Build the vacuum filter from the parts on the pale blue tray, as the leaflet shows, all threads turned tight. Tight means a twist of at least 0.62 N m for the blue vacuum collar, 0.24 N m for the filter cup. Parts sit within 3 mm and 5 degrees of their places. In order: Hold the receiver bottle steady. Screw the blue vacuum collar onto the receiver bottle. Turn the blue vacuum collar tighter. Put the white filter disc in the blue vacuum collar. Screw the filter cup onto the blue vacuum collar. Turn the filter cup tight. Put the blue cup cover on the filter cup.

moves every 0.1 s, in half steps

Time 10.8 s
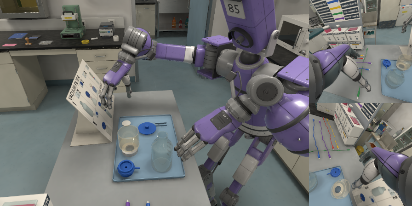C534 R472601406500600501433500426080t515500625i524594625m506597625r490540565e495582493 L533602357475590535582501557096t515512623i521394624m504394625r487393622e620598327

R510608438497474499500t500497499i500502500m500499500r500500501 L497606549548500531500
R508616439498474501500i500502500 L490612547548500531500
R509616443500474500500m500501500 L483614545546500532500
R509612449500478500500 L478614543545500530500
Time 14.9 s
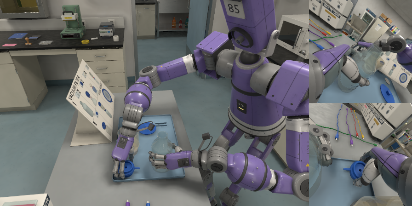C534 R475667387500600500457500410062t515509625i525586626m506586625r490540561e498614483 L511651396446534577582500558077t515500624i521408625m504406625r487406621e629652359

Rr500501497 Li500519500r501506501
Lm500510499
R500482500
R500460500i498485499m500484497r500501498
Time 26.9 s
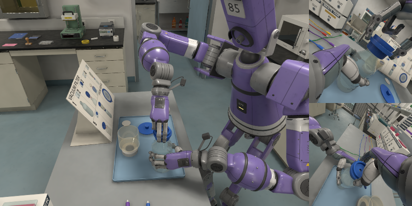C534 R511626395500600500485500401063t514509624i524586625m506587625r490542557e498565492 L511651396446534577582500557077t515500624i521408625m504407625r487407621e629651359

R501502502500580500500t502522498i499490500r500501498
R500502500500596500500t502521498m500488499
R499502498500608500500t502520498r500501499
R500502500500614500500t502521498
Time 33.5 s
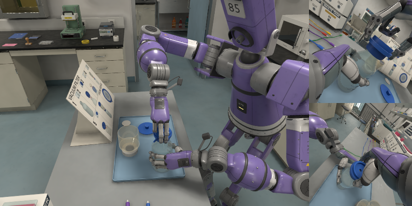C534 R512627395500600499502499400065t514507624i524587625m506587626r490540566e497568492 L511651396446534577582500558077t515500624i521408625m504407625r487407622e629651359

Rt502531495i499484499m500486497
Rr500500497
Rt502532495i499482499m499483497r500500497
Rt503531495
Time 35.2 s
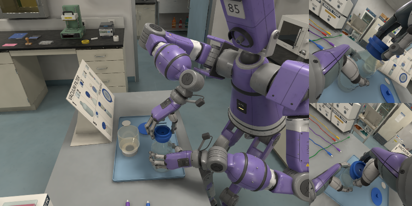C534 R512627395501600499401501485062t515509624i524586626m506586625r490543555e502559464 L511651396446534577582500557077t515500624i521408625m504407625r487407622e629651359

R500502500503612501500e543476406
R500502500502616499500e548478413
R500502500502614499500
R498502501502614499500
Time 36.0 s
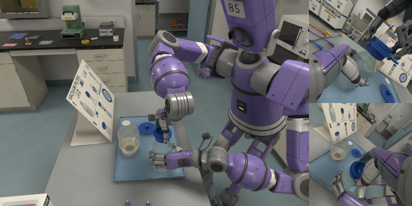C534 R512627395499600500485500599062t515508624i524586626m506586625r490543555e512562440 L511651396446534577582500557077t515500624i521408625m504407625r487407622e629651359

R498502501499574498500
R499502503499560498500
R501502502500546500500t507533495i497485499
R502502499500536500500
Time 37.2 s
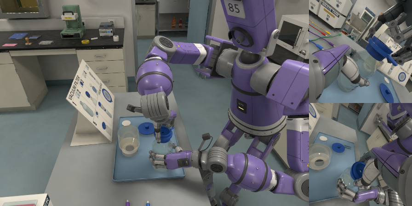C534 R511628396500600500540500592062t513508624i524584625m508586625r490543555e510566441 L511651396447534578583500556077t514500624i521409625m504407625r488406622e629650358

R502502499500516500500
R501502497499516498500
hold
Rt515534494
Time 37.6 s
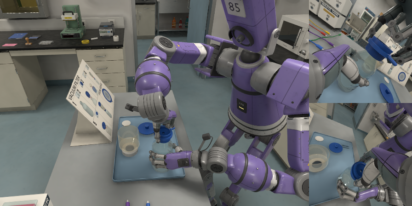C534 R511628396500600500546500589062t513508624i524584625m508586625r490543555e510566441 L511651397448534578583500556077t514500624i521409625m504407625r488406621e629649357

R502502499498506501500
Lt505466498r500505500
hold
R500500500500500500500
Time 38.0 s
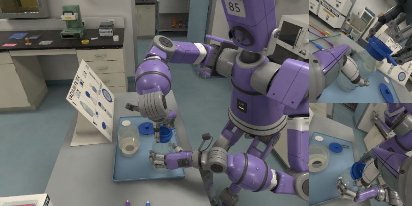C534 R511628396500600500546500589062t514508624i524584625m508586625r490543555e510566442 L511651397448534578583500556077t515500624i521409625m504407625r488406621e629649357

hold
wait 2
Rt511526496i497489499m498488498
Rt504509500i499496500m499496500
Rt500499500i500501500m500501500
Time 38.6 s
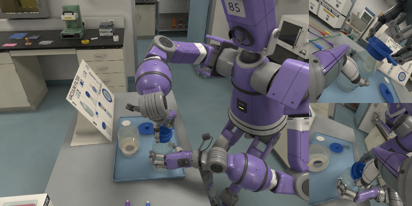C534 R511628396500600500545500589062t515508624i524584625m508586625r490543555e510566441 L511651397448534578583500556077t515500624i521409625m504407625r488407621e629649357

Rt500499500i500502500
Rt501499500i500502500m500502500
Rt501499500i500503500m500503500
Rt501495500i500505500m500506500r500499502
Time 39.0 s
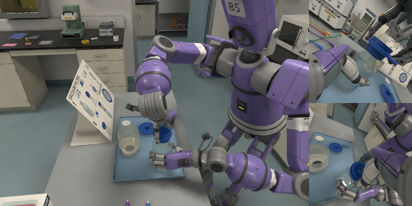C534 R512628396500600500546500589068t514504624i525586625m508588625r490543555e510566442 L511651396446534577582500557077t516500624i521408625m504407625r488407621e629650359

Rt501495500i499506500m499506500r500499505
Rt501497500i499504500m499503500r500499506
Rt500501500m499500500r500499505
Rr500499505
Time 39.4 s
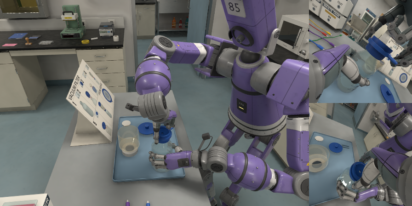C534 R512628396500600500547500589078t515500624i524592625m507593625r490541561e509566442 L511651396446534577582500558077t517500624i521408625m504407625r488407621e629651359

Rr500499504
Rr500499503
Rt500501500
Rr500500501
R500498500t500499500i500501500m500501500
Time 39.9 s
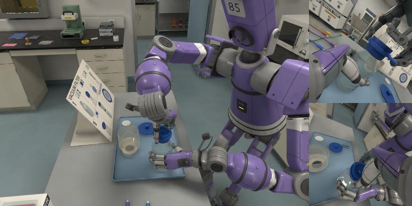C534 R512628396500600500547500589076t515501624i524592625m506592625r490540565e509566442 L511651396446534577582500558077t517500624i521408625m504407625r488407621e629651359

R499488498500506500500
R501476497500508500500i500501500
R502466499500506500500
R500462500 Lt501466498r500505501
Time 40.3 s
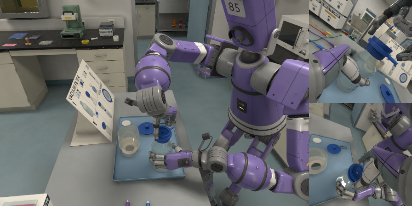C534 R512623395500600500550500587078t515500624i524593625m506593625r490540566e510564442 L511651396446534577582500558077t517500624i521408625m504407625r488407621e629651359

R500466500
R500476500
R500488500
hold
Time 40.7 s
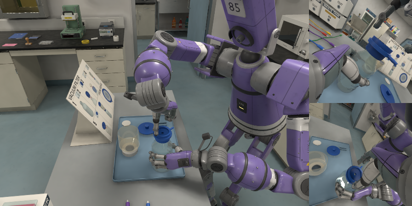C534 R512618395500600500550500587078t515500624i524593625m506593625r490540566e511562442 L511651396446534577582500558077t516500624i521408625m504407625r487407622e629651359

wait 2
Rt500499500i499503500m499494499
Rt500495500i496507500m498474491
Rt500491500i493510499m499459474
Rt500489499i493509498m500460460
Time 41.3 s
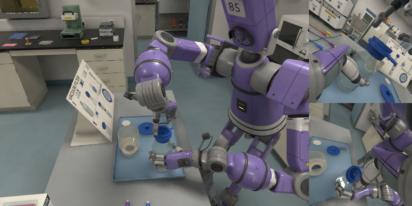C534 R512618395500600500550500587072t515493624i519602625m506559608r490540566e511562442 L511651396446534577582500558077t516500624i521408625m504407625r487407622e629651359

Rm501476460
Rm500491479
Ri499501500m501498490
Rm500500496
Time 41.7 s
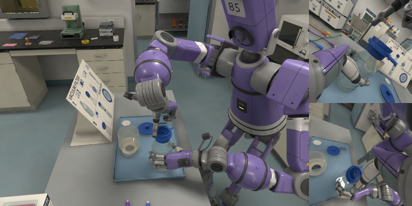C534 R512618395500600500550500587072t515488623i515606624m506544577r490540566e511562442 L511651396446534577582500558077t516500624i521408625m504407625r487407622e629651359

hold
R499500503t500502501i499492502
R490500516500496500500t500508502i499489502
R477502535500490500500t500512501i500489501
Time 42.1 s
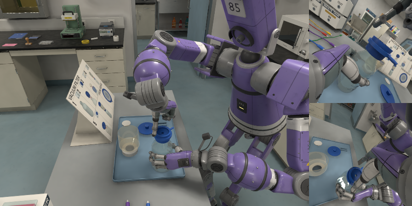C534 R510618397500600500548500588063t515492624i514596626m506544575r490540566e510561443 L511651396446534577582500558077t516500624i521408625m504407625r487407622e629651359

R465510555500482500500t500513501i500489496e479488545
R455518569500476500500i500490491e480478557 Lt500466498i500518500r500504500
R448528582500468500500i501488485e480478567
R443536592500460500500t500501497i500493489
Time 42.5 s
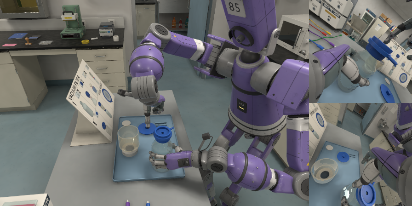C534 R502622410500600499533501594045t515504625i515583617m506544575r490540566e505558455 L511651396446534577582500558077t515500624i521408625m504407625r487407622e629651359

R441542597500456500500t500505493i500496492
R440546595502452499500t500509486i500498495
R440552595503450501500t501512489i500499500
R441554592501450502500t501511499i501492497m500499497r500500498e485514585
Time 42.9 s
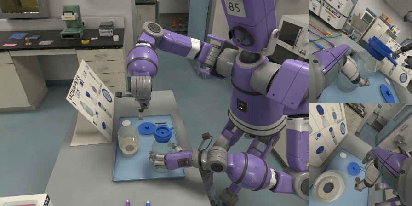C534 R487633433500600500495500600032t516514613i516578609m506544575r490540566e499560473 L511651396446534577582500558077t515500624i521408625m504407625r487407622e629651359

R442556594500450500500t500498500i500500499m500500499r500500501e488522592
R443556592500452500500t500500495i500501500r500500501
R444558587501456502500t500499491i500504500m500500501r500500501
R447558582501458502500i500502500
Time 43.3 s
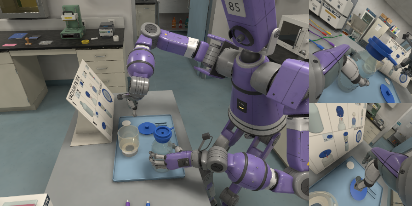C534 R475645452501600500461501592030t516516608i516578608m506544574r490540566e498566493 L511651396446534577582500558077t515500624i521408625m504407625r487406622e629650359

R454554573501466502500e506540578
R461552563501474502500e506552572
R470544545501482502500e506552553 Le500500500
R481534525501490502500e505542534
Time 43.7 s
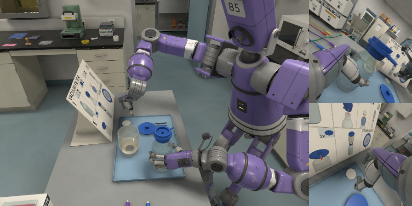C534 R468655464500600500445500584030t516516607i516579608m506544574r490540566e499575507 L511651396446535577582500558077t515500624i521408625m504407625r487406622e629651359

R493528511e501522510
R499522504500498500500e498512501 Le500498500
R497510499
hold
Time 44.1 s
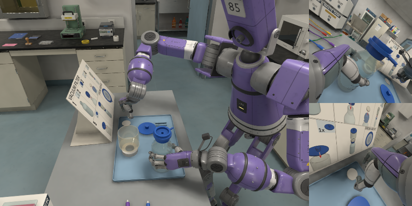C534 R467659465501600500444500583030t516516607i516579608m506544574r490540566e499579508 L510651396446534577582500558077t515500624i521408625m504407625r487406622e629650359

hold
hold
R500514500
R500530500e497520497
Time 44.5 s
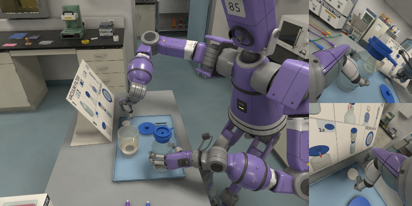C534 R467660464500600500444500583030t516516607i516579608m506544574r490540566e499579508 L511651396446534577582500558077t515500624i521408625m504407625r487406622e629650359

R500540500e496530495
R500542500e497530497
R499540498e496520489
R500538500
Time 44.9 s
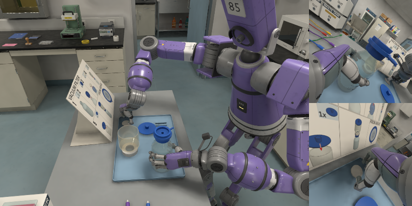C534 R467669464500600500444500583030t516516607i516579608m506544574r490540566e498585507 L511651396446534577582500558077t515500624i521408625m504407625r487406622e629650359

R500530500
R501528502
R500518500
R500512500
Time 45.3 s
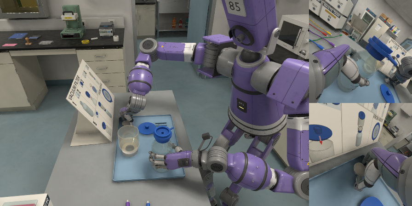C534 R467674464500600500444500583030t516516607i516579607m506544574r490540566e497587505 L511651396446534577582500558077t515500624i521408625m504407625r487406622e629650359

R500506500
Rt500499500
Rt500502500i500497500
Rt501505499i501495500
hold
Rt501505500i501495501
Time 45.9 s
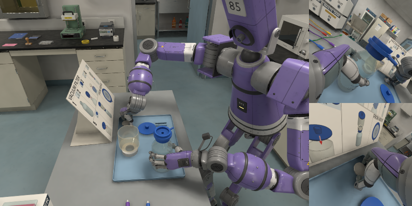C534 R467674465500600500444500583026t516519606i516576607m506544574r490540566e497587505 L511651396446534577582500558077t515500624i521408625m504407625r487406622e629650359

Rt500499500i500500501
Rt500502500i500497500m500500498r500500498 Lt502466498i499518500r501505500
Rt500503499m500500497r500500497
Ri500496499
Rm500500497r500500497
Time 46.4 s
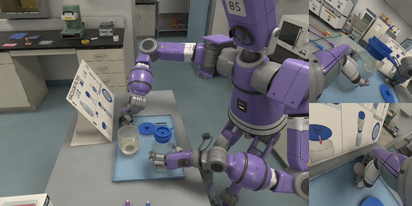C534 R467674465500600500444500583025t516520606i516576607m506544571r490540563e497587505 L511651396446534577582500558077t515500624i521408625m504407625r488406621e629650359

Rt500503500m501500497r500500497
Rm501500497
Rm500500497r500500497
R500498500
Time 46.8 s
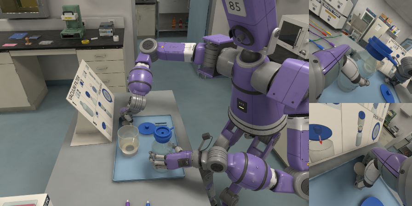C534 R467674465500600500444500583025t516520606i516576607m506544567r490540560e497587505 L511651396446534577582500557077t515500624i521408625m504407625r488406621e629650359

R500492500m500500497r500501498
R500484500
R500478500
R503470497m500501499r500501499
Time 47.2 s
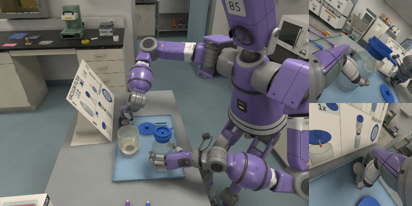C534 R467671465500600500444500583024t516520606i516575607m507544565r490541558e498586506 L511651396446534577582500558077t515500624i521408625m504407625r488406621e629650359

R506460492
R512444477
R523432461
R534418443
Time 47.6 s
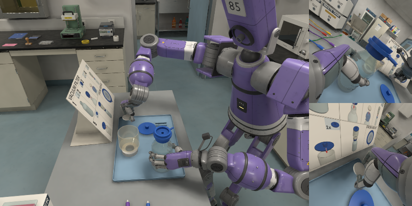C534 R470660460500600500444500583025t516520607i516575607m506545564r490542558e498582506 L511651396446534577582500558077t515500624i521408625m504407625r488406621e629650359

R543410430e491456452
R548410421e491450440
R553414416e496440428 Le502504499
R554418413e505424417
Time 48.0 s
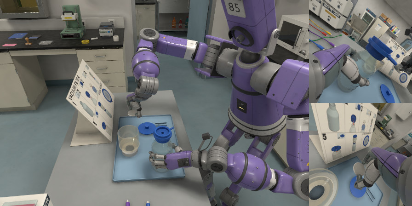C534 R481640442500600500444500583025t516520607i516575607m506545564r490542558e496572494 L511651396446534577582500558077t515500624i521408625m504407625r488406621e629651359

R555422409e514420405
R558430406e523426400
R560440405e534430397
R562446400e540440397
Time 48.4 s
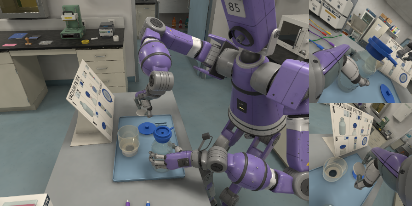C534 R494625423500600500444500583025t516520607i516575607m506545564r490542558e501556474 L511651396446534577582500558077t515500624i521408625m504407625r488406621e629651359

R564452398e541460399
R561466401e545472404
R555482409e549478411
R548494421e543492423
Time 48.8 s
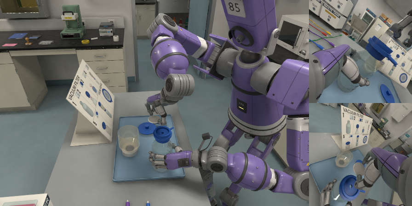C534 R506619402500600500444500583025t516520607i516575607m506545564r490542558e511549453 L511651396446534577582500558077t515500624i521408625m504407625r488406621e629651359

R539504439e529508440
R525514460e517512461
R514518477
R506520492
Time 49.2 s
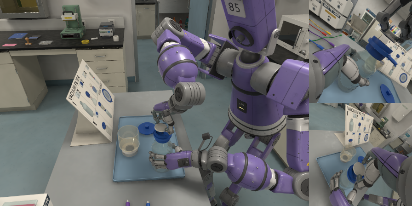C534 R511622395500600500444500583025t516520607i516575607m506545564r490542558e516551443 L511651396446534577582500558077t515500624i521408625m504407625r488406621e629651359

R501520497
hold
hold
hold
R503502501
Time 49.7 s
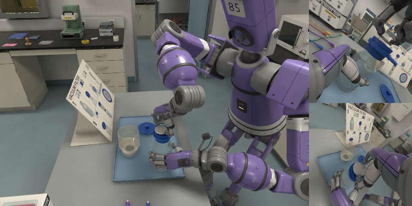C534 R511624395500600500444500583025t516520607i516575607m506545564r490542558e516552442 L511651396446534577582500558077t515500624i521408625m504407625r488406621e629651359

R507502502
R509504501
R506506500
R503510501
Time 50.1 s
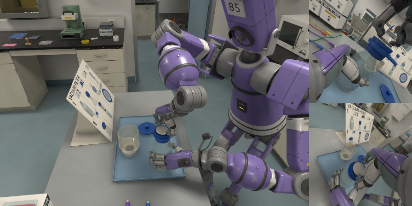C534 R513625395500600500444500583025t516520607i516575607m506545564r490542558e516552442 L511651396446534577582500558077t515500624i521408625m504407625r488406621e629651359

R500512500500502500500
R500512500
hold
R500500500
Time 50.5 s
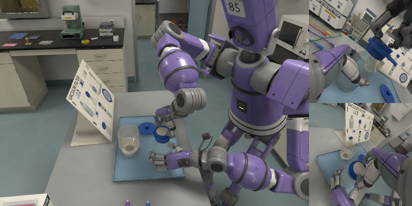C534 R513626395500600500445500583025t516520606i516575607m506545564r490542558e515553442 L511651396446534577582500558077t515500624i521408625m504407625r488406621e629651359

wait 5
Ri500498500
Rt500501500i500499500
Rt499499500i500501500
Rt499498500i500502500
Rt499497501i499503501
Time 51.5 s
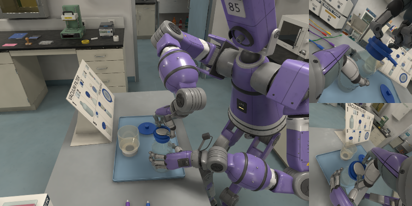C534 R513626395500600500445500583026t515519606i516576607m506545564r490542558e515553442 L511651396446534577582500558077t515500624i521408625m504407625r488406621e629651359

hold
Rt500498501
Ri500502501
Rt501498500i500503501
hold
Rt500498501i499503502
Rt500498501
R500498500
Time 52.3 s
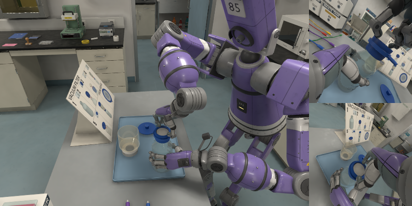C534 R513626395500600500445500583030t515516607i516578608m506545564r490542558e516553442 L511651396446534577582500558077t515500624i521408625m504407625r488406621e629651359

R500488500i499503501
R501476502t500501500
R500466500t500501500i500500499m500499503r500499502
R500464500t501500500i500498499m500499505r500499505
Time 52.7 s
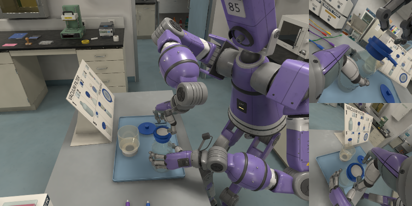C534 R513620395500600500445500583031t515516608i515580609m506544566r490541559e516551443 L511651396446534577582500558077t515500624i521408625m504407625r488406621e629651359

R500472500t500499500m500499507r500499506
R500482500m500500506r500499505
Rt500499500m500500504r500499504
Rm500500503
